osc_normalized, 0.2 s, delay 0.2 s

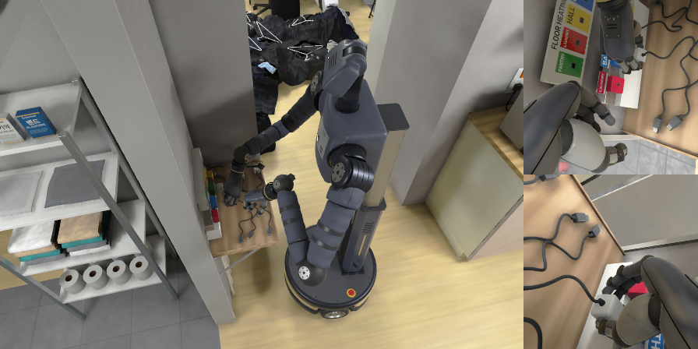R 503 -39 90, 45 -4 -89, -1 100 -4, 26, tips 15 28 124, 23 69 125, 5 69 125, -10 43 55, -22 42 51. L 393 114 205, 23 29 -93, -79 61 0, 15, tips 15 -26 125, 15 -68 125, 6 -44 74, -10 -40 66, -21 -39 60. Base. Camera 331 887 1385, 1 -63 -78, -100 5 -6

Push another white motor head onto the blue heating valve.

[0.002, -0.001, 0.002, 0.000, 0.000, 0.000, 0.76, 0.000, 0.000, 0.000, 0.000, 0.000, 0.000, 0.000, 0.000, 0.000, 0.000, 0.000, 0.000, 0.000, 0.000, 0.000, 0.000, 0.000, 0.000, 0.000, 0.000, 0.000, 0.68, 0.000, 0.000, 0.000, 0.000, 0.000, 0.000, 0.000, 0.000, 0.000, 0.000, 0.000, 0.000, 0.000, 0.000, 0.000, 0.000, 0.000, 0.000]
